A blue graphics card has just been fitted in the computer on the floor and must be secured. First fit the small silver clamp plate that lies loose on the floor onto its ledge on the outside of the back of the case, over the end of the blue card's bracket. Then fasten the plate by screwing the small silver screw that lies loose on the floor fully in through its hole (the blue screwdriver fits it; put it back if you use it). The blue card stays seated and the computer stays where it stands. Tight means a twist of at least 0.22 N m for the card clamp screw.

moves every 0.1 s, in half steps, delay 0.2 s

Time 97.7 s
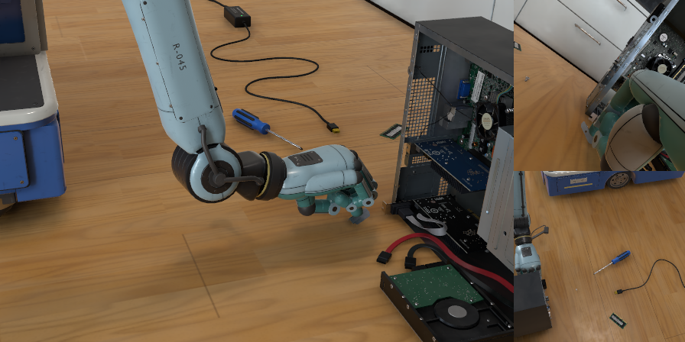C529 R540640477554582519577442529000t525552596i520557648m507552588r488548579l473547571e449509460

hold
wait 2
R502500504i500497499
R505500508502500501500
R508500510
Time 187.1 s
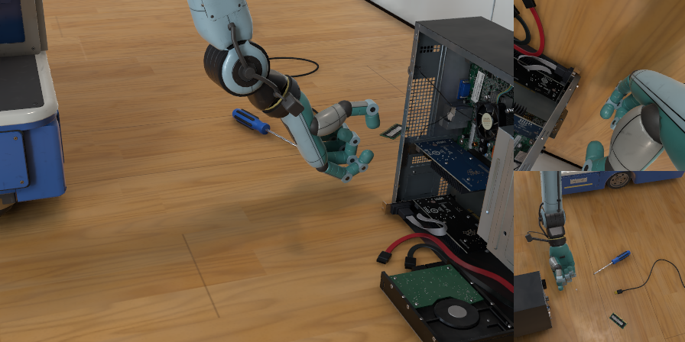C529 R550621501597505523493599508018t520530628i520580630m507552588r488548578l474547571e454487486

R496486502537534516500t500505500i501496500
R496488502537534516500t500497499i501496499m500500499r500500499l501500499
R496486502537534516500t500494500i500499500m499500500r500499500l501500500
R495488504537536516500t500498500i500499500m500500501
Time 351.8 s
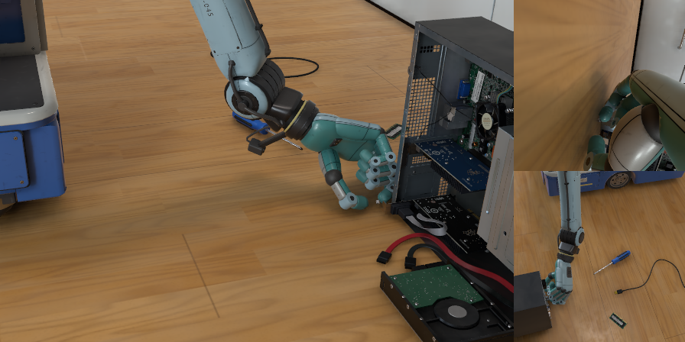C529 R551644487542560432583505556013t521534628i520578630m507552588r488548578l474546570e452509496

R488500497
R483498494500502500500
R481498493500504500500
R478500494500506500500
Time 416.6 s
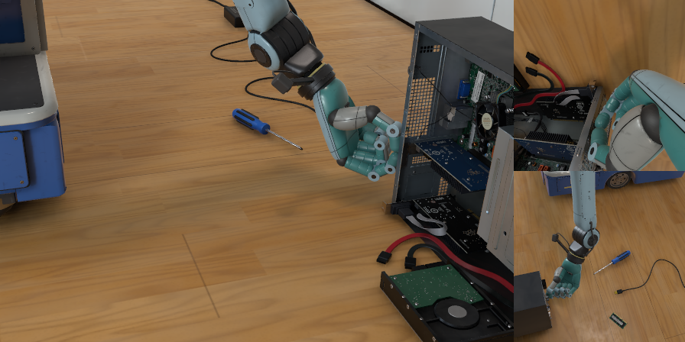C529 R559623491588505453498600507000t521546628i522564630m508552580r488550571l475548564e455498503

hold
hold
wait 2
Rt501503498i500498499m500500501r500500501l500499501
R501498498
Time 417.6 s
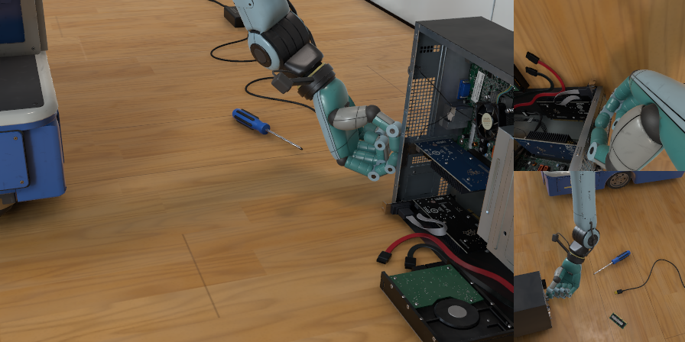C529 R559623490588505453498600507000t521546627i522564630m508552581r488550572l474547565e455498503

R501500498
hold
hold
R500500500
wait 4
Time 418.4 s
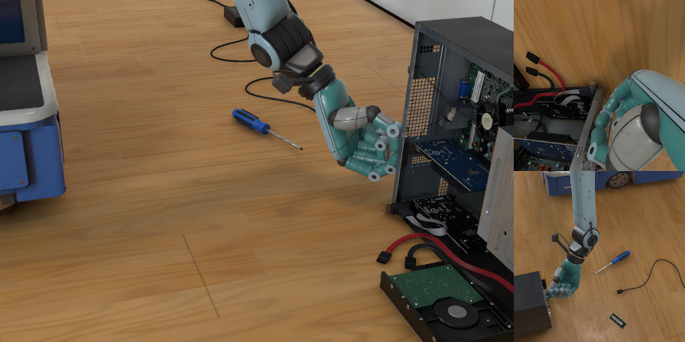C529 R559623490588505453498600507000t521546627i522564630m508552581r488550572l474547565e455498503

R502500501
hold
hold
hold
hold
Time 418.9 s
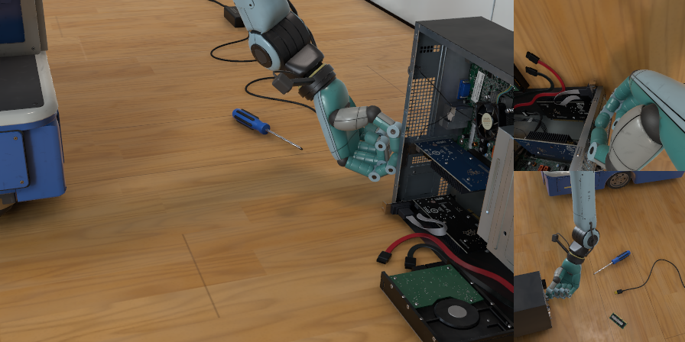C529 R560623490588505453498600507000t521546627i522564630m508552581r488550572l474547565e455498503

hold
hold
R502498501
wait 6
R503500499
hold
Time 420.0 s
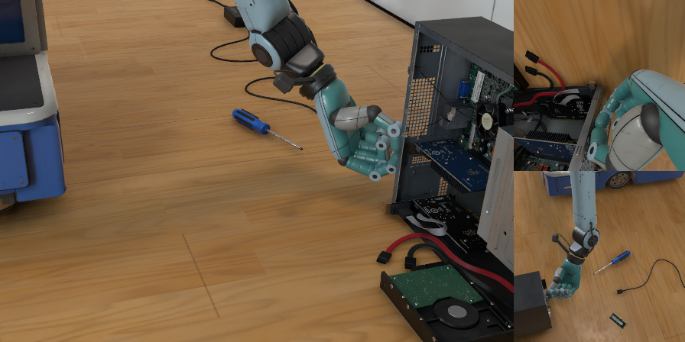C529 R560623491588505453498600507000t521546627i522564630m508552581r488550572l474547565e455498503

hold
hold
hold
hold
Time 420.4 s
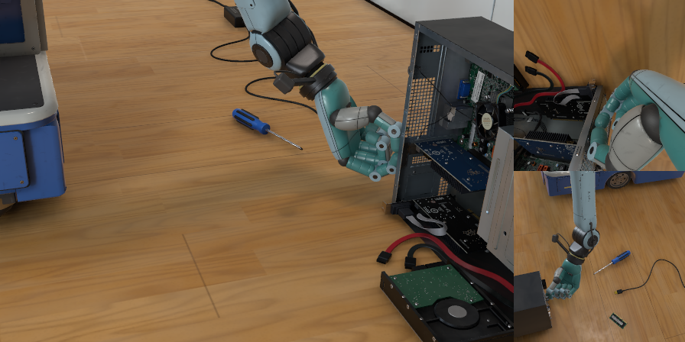C529 R560623490588505453498600507000t521546627i522564630m508552581r488550572l474547565e455498503

hold
hold
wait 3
Rt499502500
hold
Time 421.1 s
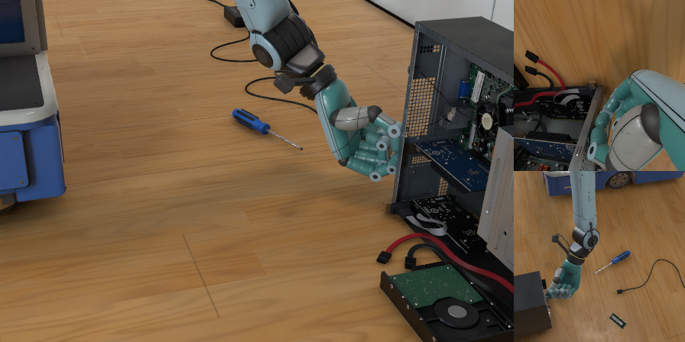C529 R560623490588505453498600507000t521546627i522564630m508552581r488550572l474547565e455498503

R500498500
hold
hold
hold
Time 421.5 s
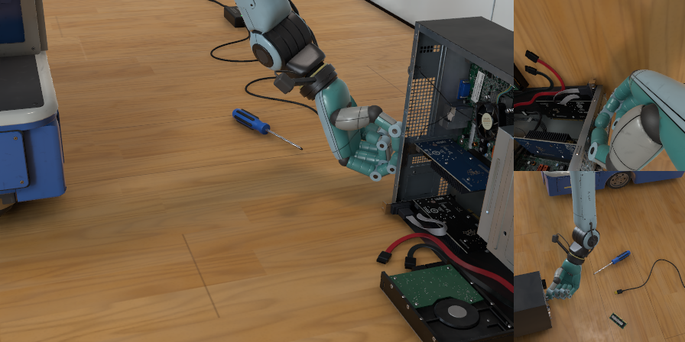C529 R560623491588505453498600507000t520546628i522564630m508552581r488550572l474547565e455498503

hold
R502500501
hold
hold
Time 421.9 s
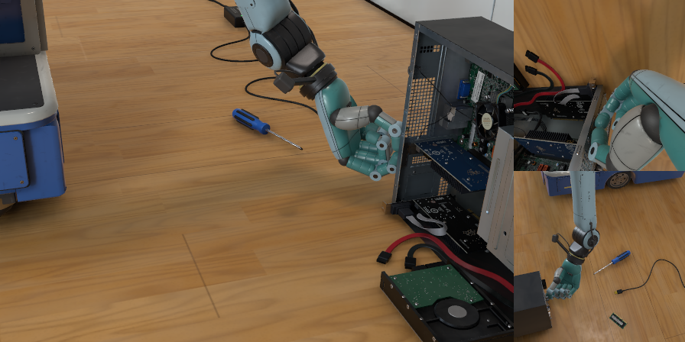C529 R560623491588505453498600507000t520546628i522564630m508552581r488550572l474547565e455498503

hold
hold
hold
hold
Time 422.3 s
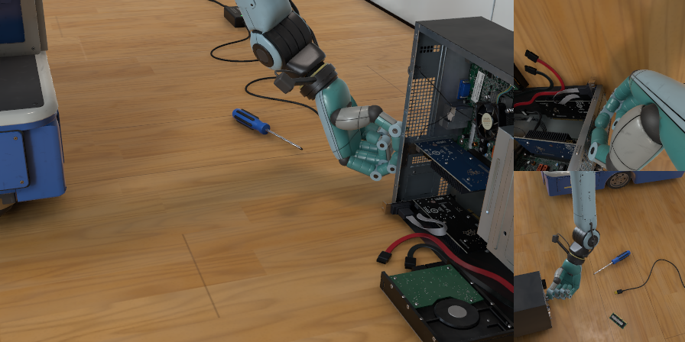C529 R560623491588505453498600507000t520546628i522563630m508552581r488550572l474547565e455498503

hold
hold
R503498499t501502498
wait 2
R500500500
hold
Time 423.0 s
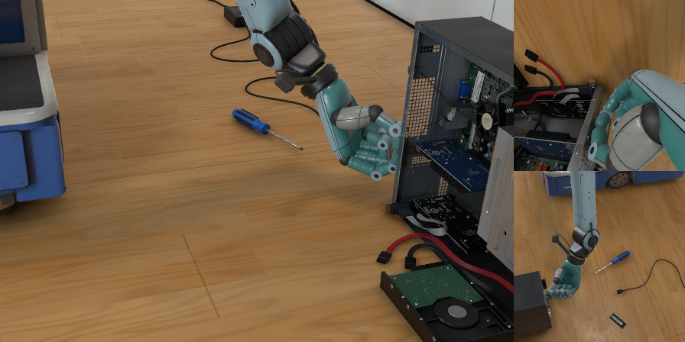C529 R560623491588505453498600507000t521547627i522564630m508552581r488550572l474547565e455498503

hold
hold
hold
hold
hold
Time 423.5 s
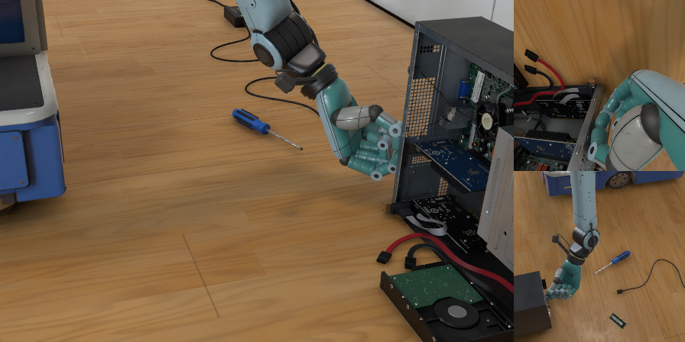C529 R560623491588505453498600507000t521546627i522563630m508552581r488550572l474547565e455498503

hold
hold
R500502500
hold
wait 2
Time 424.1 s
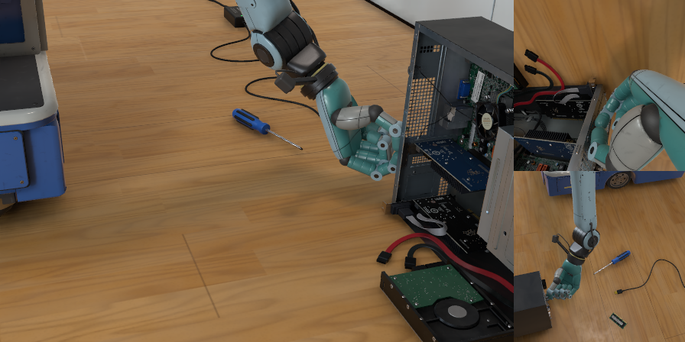C529 R560623491588505453498600507000t521546627i522563630m508552581r488550572l474547565e455499503

R497500501
R496498500
R492498502
R492498502
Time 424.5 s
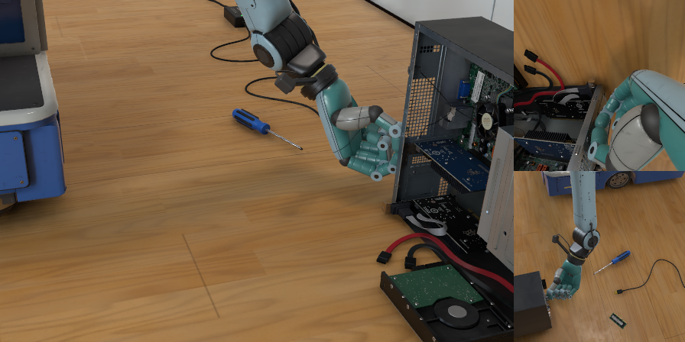C529 R560623491588505452498600507000t521547627i522563630m508552581r488550572l474547565e455499503

R492498505498488499500
R493498503497476498500t500501500i500498499
R493500503495466497500
R492502502493462496500e478498467
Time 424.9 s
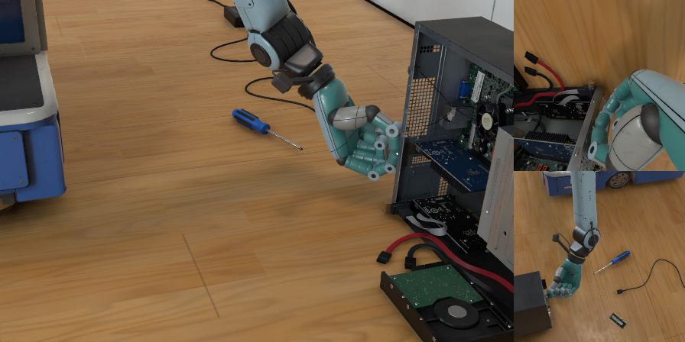C529 R559623491589505455498600506000t521547627i522563629m508552581r488550572l474547565e454498503

R492502502493460496500e483496466
R492502502495458497500e487494464
R493500503495458497500t500502499l501501499e493492463
R493500503495460497500i500497499m500500499r500500499e499490464
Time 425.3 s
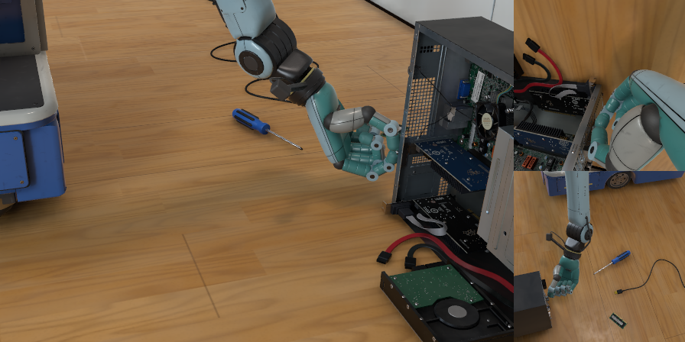C529 R558623492596502473499600503000t521547627i522563629m508552581r488550572l474547565e452497498

R494500501497470498500t500503499m500500498r499500498l500501498
Rm500501497r499501497
R497500501498492499500l500501498
hold
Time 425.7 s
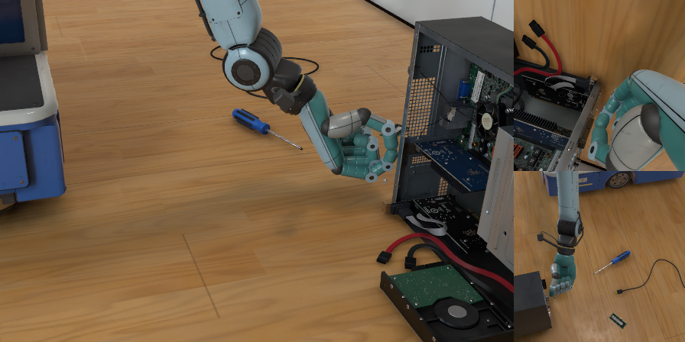C529 R558623494600500491500600501000t521548627i523562629m508552579r488550571l474548564e452496493

Ri500497498m500500499r500500499
hold
Rt500501500i500498499
Rm499500501r500500501l501499501
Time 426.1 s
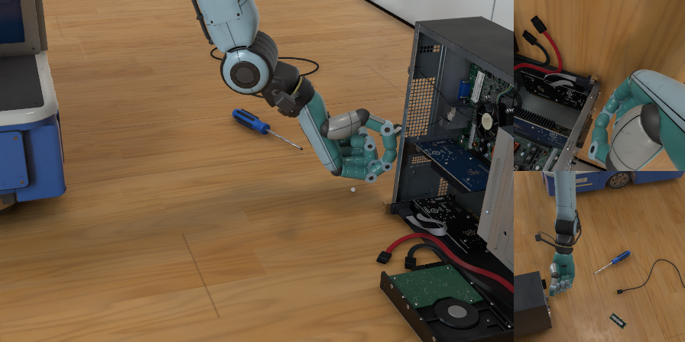C529 R557623494600500494500600500000t521548627i523562629m508553577r488550569l474549562e451496493

Rm499499502r500499502l501499502
R494500501i500499499m500500502
R481496507t500498500i500503500m500500502r500499503l500500502
R466494514t500493501i499509500m500500503r500499505l500500504
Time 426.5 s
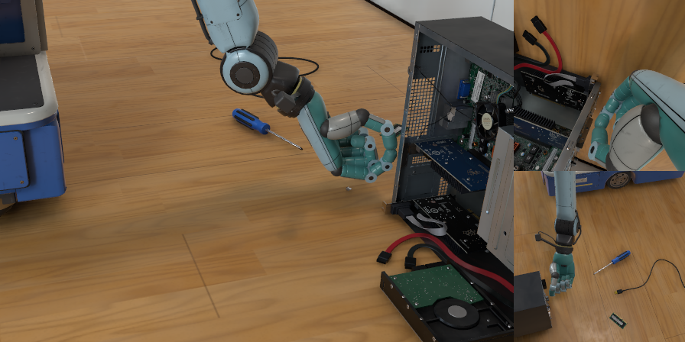C529 R557623494600500494500600500000t521547628i522562630m508552579r488549570l475548564e451496493

R455490519t500490501i499511500m500497506
R451488522t500493500m500498506r500501504l500500503
R449490522i499504500r500500502l500500502
R451490522t500499500m500501502r500500502
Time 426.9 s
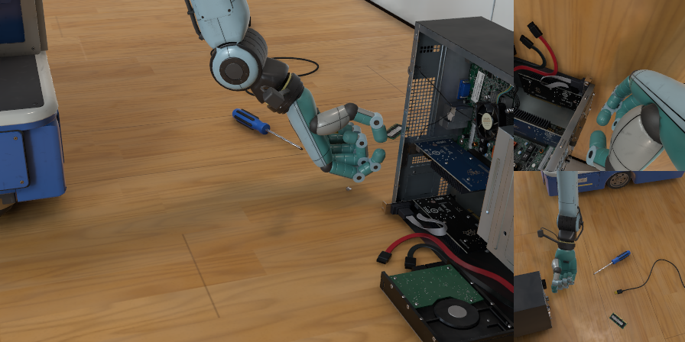C529 R551622496600500494500600500005t521539628i522573629m508550585r488549575l474548568e451492495

R466492517m500501502r500499502l500499501
hold
Rm500501502l501499501
hold
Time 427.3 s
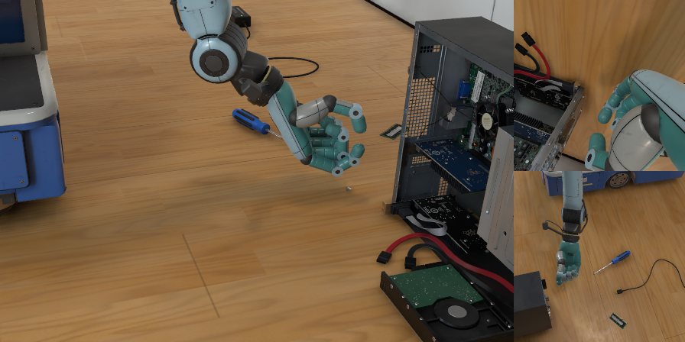C529 R545620499600500494500600500007t521538628i521574630m508551587r488548578l474547570e450489498

hold
R479492515
R461482530l500500501
R442474544
R435470549
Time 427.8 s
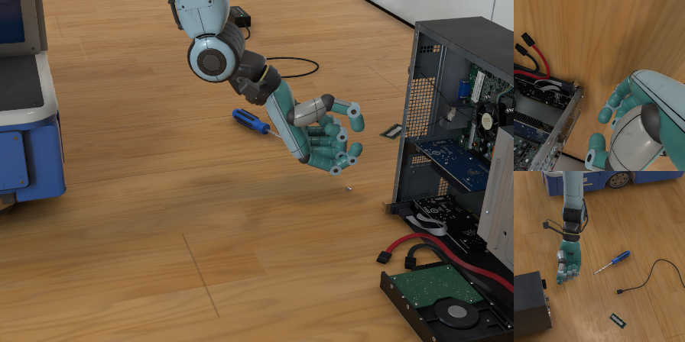C529 R544620500600500494500600500007t521538628i521574630m508552588r488548578l475547570e449487499

R432470550
R436472547
R453480534
R474488519
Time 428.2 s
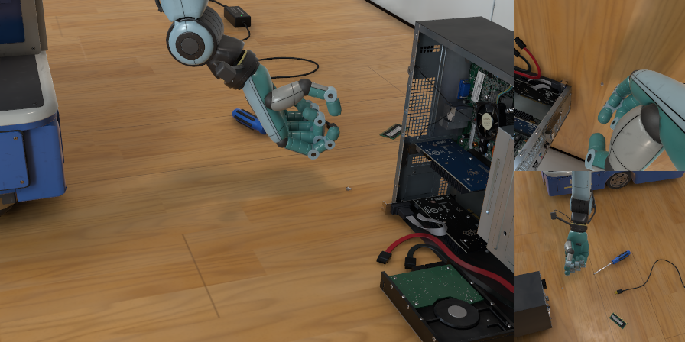C529 R534616507600500494500600500007t521538628i521574630m508552588r488548578l474547571e447480506

hold
R496498502
hold
hold
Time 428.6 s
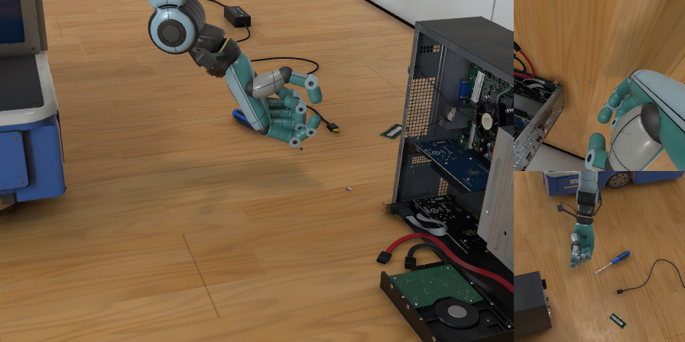C529 R529614511600500494500600500007t521538628i521574630m508552588r488548578l474547571e446478508

Re490502496
Re479506492
Re468510487
Re462512486
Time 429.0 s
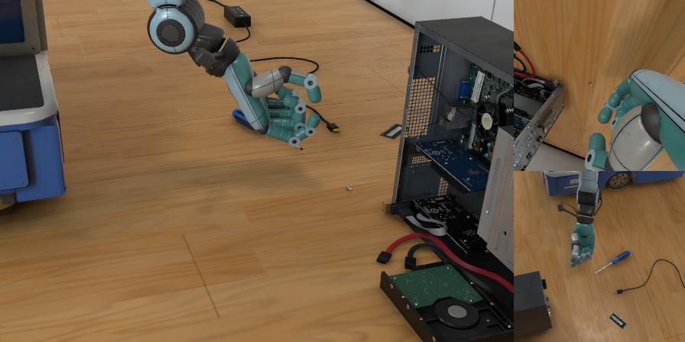C529 R529614511600500494500600500007t521538628i521574630m508552588r488548578l474547571e445479508

Re458514484
Re458514484
R494502487504510505500
R485502467508526510500
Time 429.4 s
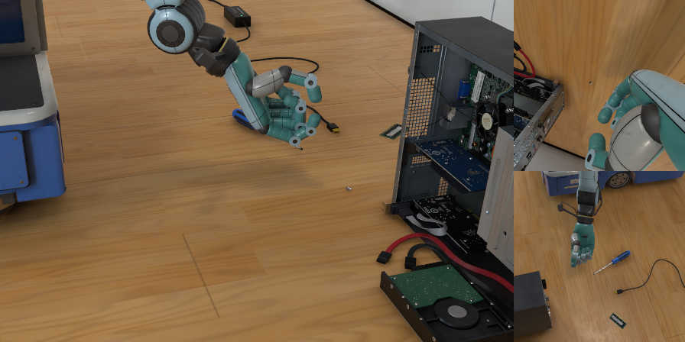C529 R529614511600500493500600500007t521538628i521574630m508552588r488548578l474547571e439481506

R476504452513538513500
R469506443517546515500
R466506444518550516500
R463506446518550516500
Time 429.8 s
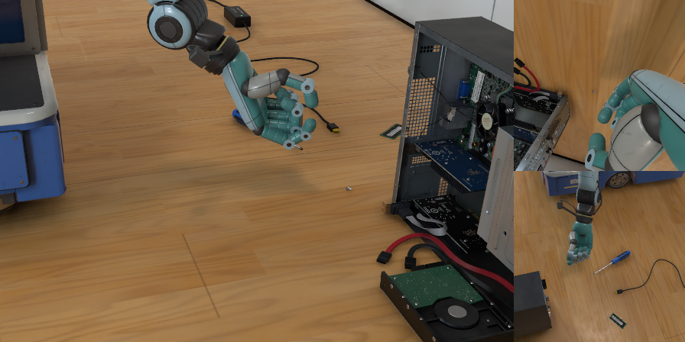C529 R526614504597506479495600506007t521538628i521574630m508552588r488548578l474547571e438478506

R460504454521552515500
R455506458521552515500
R453504466522552514500
R451506472522550514500
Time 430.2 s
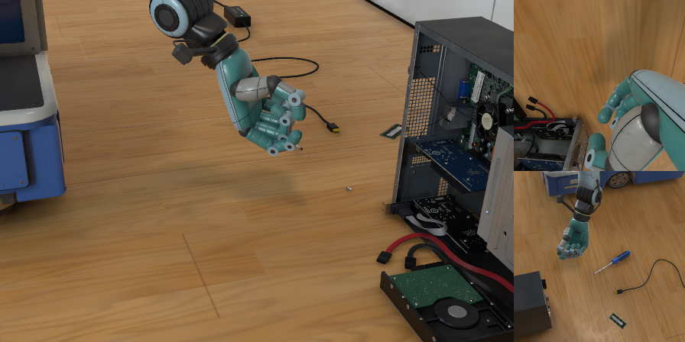C529 R520616495588517455490598518007t521538628i521574630m508552588r488548578l474547571e441473507

R451506477525550513500
R451506484525550513500
R452508489526550511500
R453508497527550510500
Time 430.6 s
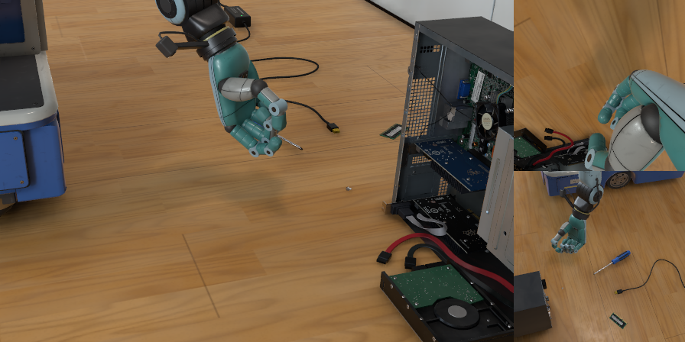C529 R512618490572530437490594533007t521538628i521574630m508552588r488548578l474547571e444468507

R453508504527550510500
R454508509528550508500
R457506516528548508500
R458508519528548508500
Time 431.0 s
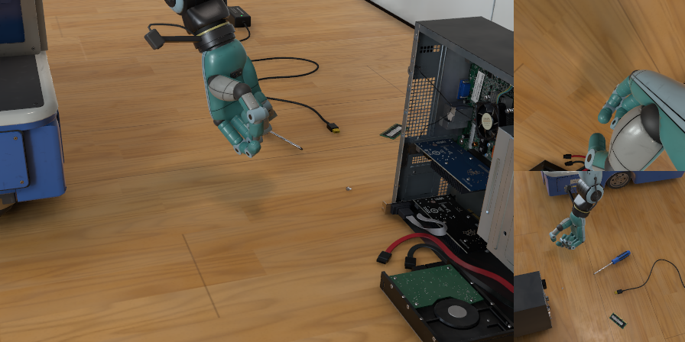C529 R503620490552542426496588547007t521538628i521574630m508552588r488548578l474547571e447464508

R462508524529548506500
R466508528530548504500
R472508534530548504500
R472508537528548503500
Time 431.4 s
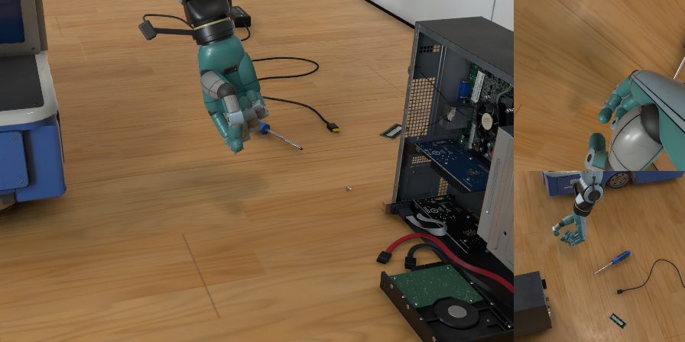C529 R496621493531555423507580560007t521538628i521574630m508552588r488548578l474547571e449461509

R477508542529548502500
R480506544531548500500
R485506547531548500500
R489506548531548500500
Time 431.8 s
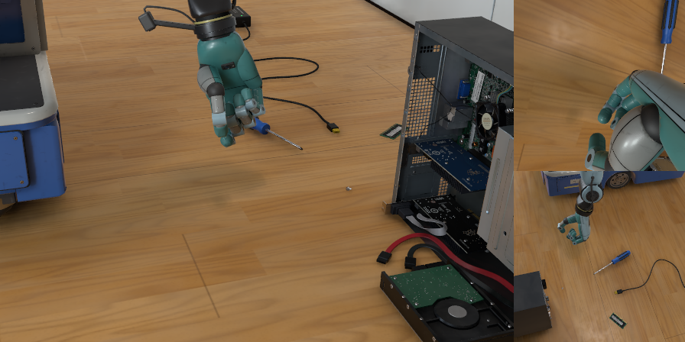C529 R491623499511567427523570568007t521538628i521574630m508552588r488548578l474547571e451459509

R496506549530546497500
R500506549530546497500
R506504551531546496500
R511506551531548496500
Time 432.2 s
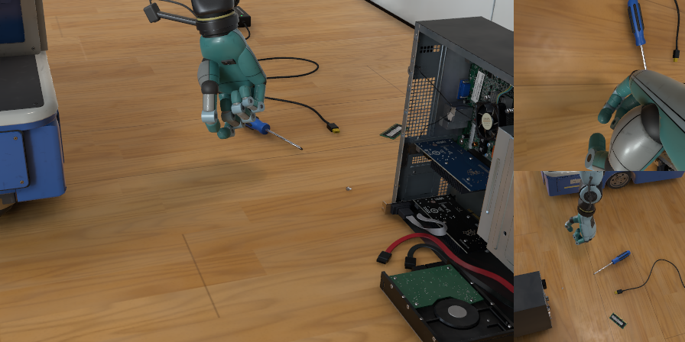C529 R489625507495578438541559570007t521538628i521574630m508552588r488548578l474547571e452458509

R513506551529548495500
R521504550529548495500
R524504548529546492500
R528502546529546492500
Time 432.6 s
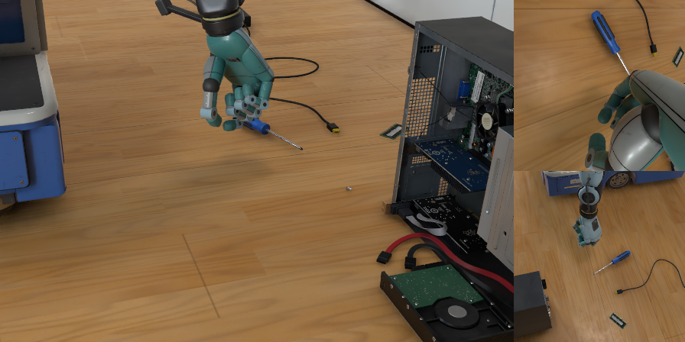C529 R491626516483587453559547565007t521538628i521574630m508552588r488548578l474547571e451459508

R532502543528548489500
R537502539528548489500
R542502538528548489500
R546502533526548488500
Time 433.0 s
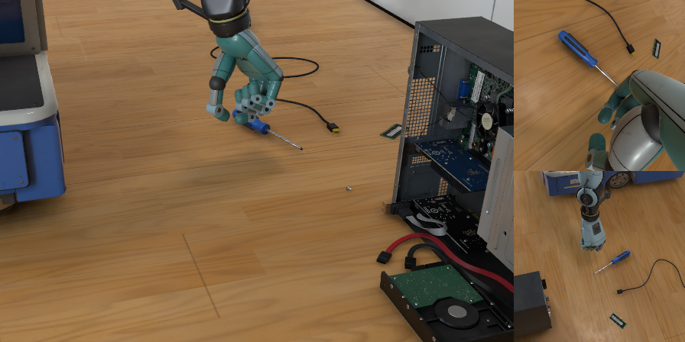C529 R495627524477593472576535554007t521538628i521574630m508552588r488548578l474547571e447462506

R548502529526548488500
R550502526525548487500
R542502519521540489500
R532502513515530491500
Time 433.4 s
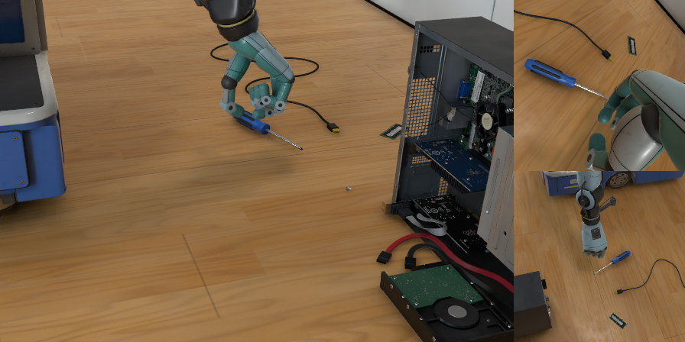C529 R502627530478597491590524537007t521538628i521574630m508552588r488548578l474547571e441468503

R524500507511520493500
R518502504508516495500
R515502502508514495500
R517502503507514497500
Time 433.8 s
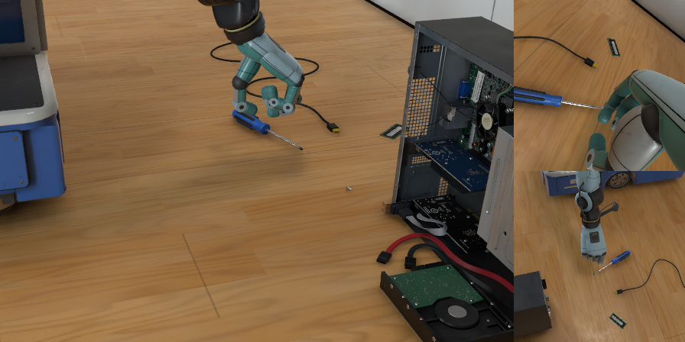C529 R507628532481598501595518525007t521538628i521574630m508552588r488548578l474547571e436473501

R515502502506514494500
R517502503506516494500e507504504
R528502503510526492500e523498509
R541502502514536490500e542494516
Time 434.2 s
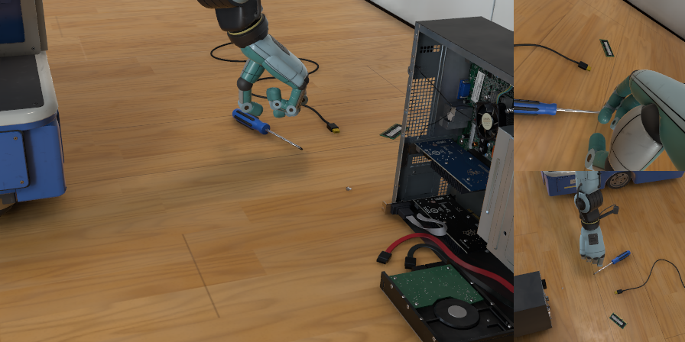C529 R509628533482598506597516519007t521538628i521574630m508552588r488548578l474547571e436475501

R554504496516548486500e557494519
R561506488519554484500e561496519
R556508481517552484500e552504515
R553508479517552484500e538514511
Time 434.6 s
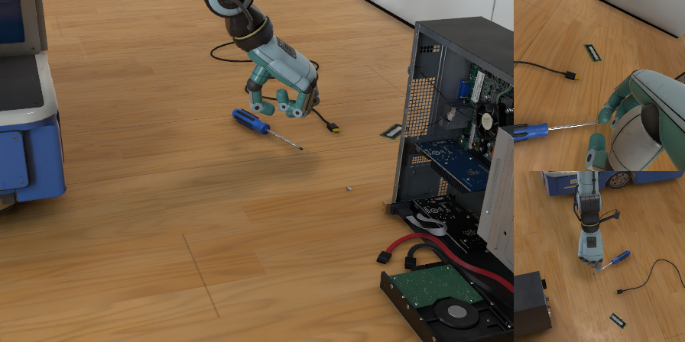C529 R516628533491598517600510500007t521538628i521574630m508552588r488548578l474547571e443474503

R552508476517552484500e524522507
R552510473517552484500
R548512468517552484500
R546514463517552484500
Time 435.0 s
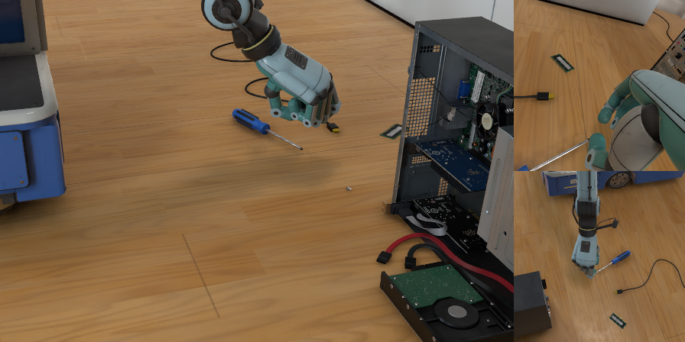C529 R525630530504596527596503474007t521538628i521574630m508552588r488548578l474547571e447477504

R542516458514552485500
R537516455514552485500
R535516451511554486500
R529516452511550486500
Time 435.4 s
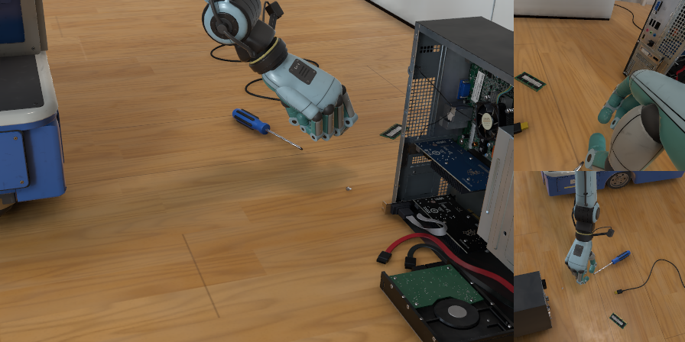C529 R533632525519593532586500449007t521538628i521574630m508552588r488548578l474547571e449483504

R521514466508538491500
R510508480
hold
hold
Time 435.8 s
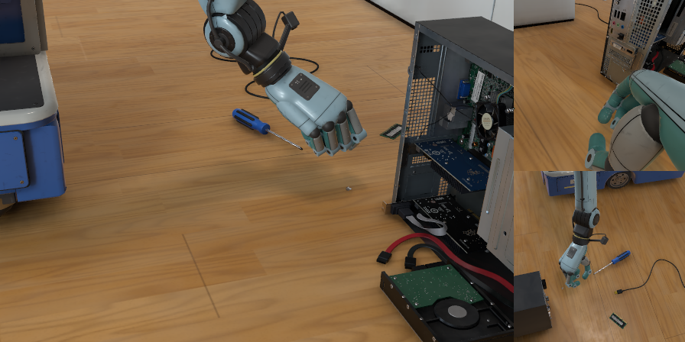C529 R538634519531590531573499431007t521538628i521574630m508552588r488548578l474547571e449487504

hold
R501500498501502498500
R505506484502512497500
R507512469504526493500
R508520456507538493500
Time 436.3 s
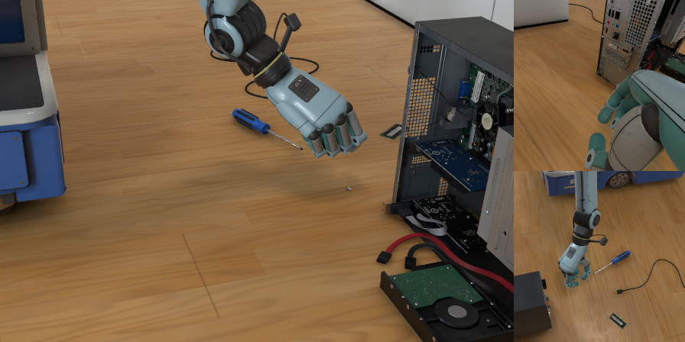C529 R538634518532590531571499430007t521538628i521574630m508552588r488548578l474547571e449488505

R508524449508544491500
R505528447508544491500
R500532446506544490500
R497534449505540491500
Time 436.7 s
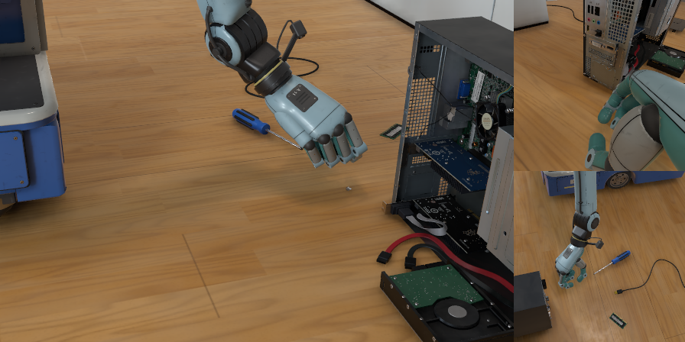C529 R539637512541587527557499418007t521538628i521574630m508552588r488548578l474547571e450493504

R495532455504536493500
R496522469503526495500
hold
hold
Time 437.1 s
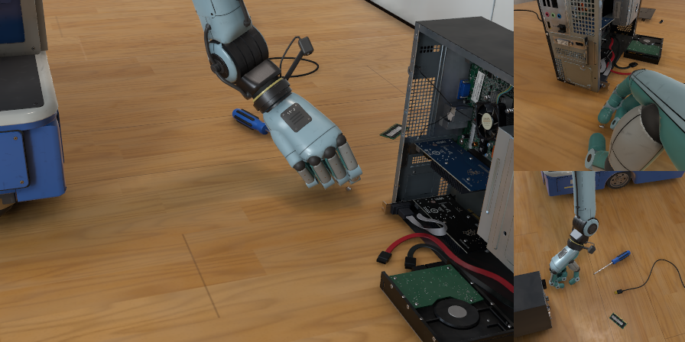C529 R540642504550584521539500408007t521538628i521574630m508552588r488548578l474547571e449499504

R499502497
hold
hold
hold
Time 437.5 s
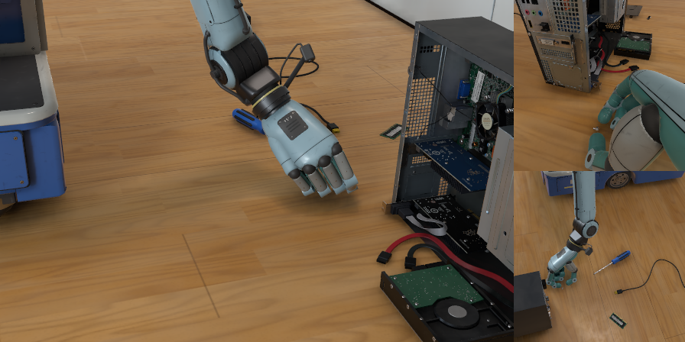C529 R540643502551584519535500406007t521538628i521574630m508552588r488548578l474547571e449500504

hold
R506506494500496500500
R511512490500492500500
R510514487
R508514491
R503510495
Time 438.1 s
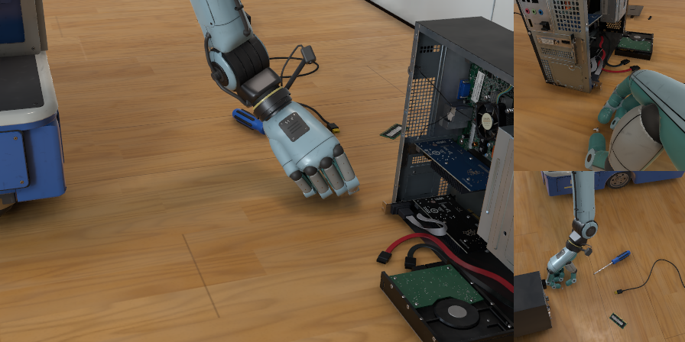C529 R541644501551584520536500407007t521538628i521574630m508552588r488548578l474547571e449502502

hold
hold
R500502500
hold
